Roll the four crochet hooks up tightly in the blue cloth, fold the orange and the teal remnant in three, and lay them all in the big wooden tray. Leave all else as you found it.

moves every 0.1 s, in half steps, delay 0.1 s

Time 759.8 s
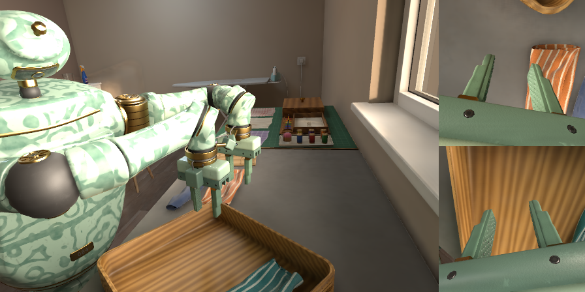C519 R479587393498600505584504446042e428537340 L501587429495600498415497552042e489538500

hold
B500501501
B499506507
B496515519
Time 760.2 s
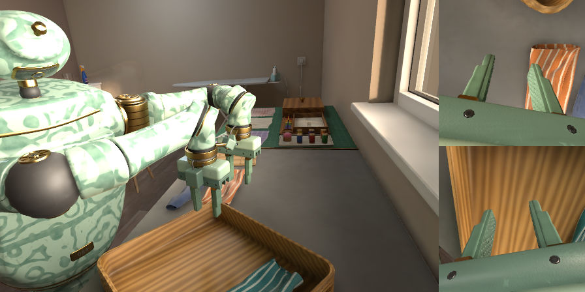C519 R479587394499600505584504446042e428537340 L501587429495600499415497552042e489538500

B494525533
B492533543
R500500504 B490538548
L498498501 B489539549
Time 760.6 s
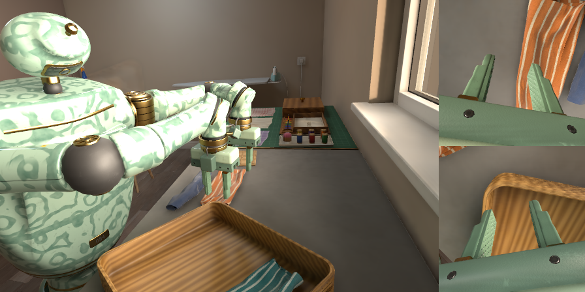C519 R487587416498600504589504455042e439537355 L505587454495600498410496543042e486538520

B491536546
B493529538
B495520526
B497510513
